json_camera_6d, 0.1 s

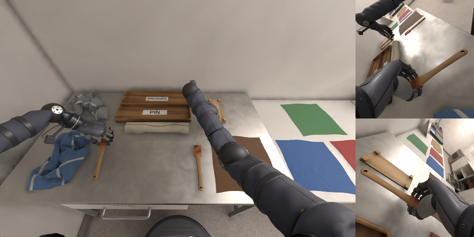R 159 2 745, 0 66 75, 100 1 -1, 31, tips 15 23 124, 22 69 125, 4 70 125, -12 69 122, -28 66 109. L -349 114 646, 0 66 75, -100 6 -5, 31, tips 16 -23 124, 21 -69 125, 4 -69 125, -13 -68 121, -27 -65 109. Base. Head 0 49. Camera 1478, 0 -66 -75
{"right": {"position": [0.159, 0.002, 0.745], "rotation": [0.012, -0.749, 0.662, 1.000, 0.011, -0.007], "gripper": 0.031, "thumb": [0.015, 0.023, 0.124], "index": [0.022, 0.069, 0.125], "middle": [0.004, 0.070, 0.125], "ring": [-0.012, 0.069, 0.122], "little": [-0.028, 0.066, 0.109]}, "left": {"position": [-0.349, 0.114, 0.646], "rotation": [0.080, 0.745, -0.662, -0.997, 0.059, -0.054], "gripper": 0.031, "thumb": [0.016, -0.023, 0.124], "index": [0.021, -0.069, 0.125], "middle": [0.004, -0.069, 0.125], "ring": [-0.013, -0.068, 0.121], "little": [-0.027, -0.065, 0.109]}, "base": [0.000, 0.000, 0.000], "head": [0.000, 0.849]}

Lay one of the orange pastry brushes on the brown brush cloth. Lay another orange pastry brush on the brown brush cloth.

{"right": {"position": [0.159, 0.001, 0.742], "rotation": [-0.001, -0.750, 0.662, 1.000, 0.000, 0.002], "gripper": 0.016, "thumb": [0.015, 0.041, 0.120], "index": [0.021, 0.058, 0.123], "middle": [0.004, 0.066, 0.124], "ring": [-0.012, 0.066, 0.121], "little": [-0.027, 0.066, 0.109]}, "left": {"position": [-0.348, 0.113, 0.644], "rotation": [0.097, 0.746, -0.658, -0.995, 0.072, -0.065], "gripper": 0.017, "thumb": [0.015, -0.040, 0.120], "index": [0.021, -0.060, 0.123], "middle": [0.004, -0.064, 0.124], "ring": [-0.012, -0.066, 0.120], "little": [-0.027, -0.065, 0.109]}, "base": [0.000, 0.000, 0.000], "head": [0.000, 0.848]}
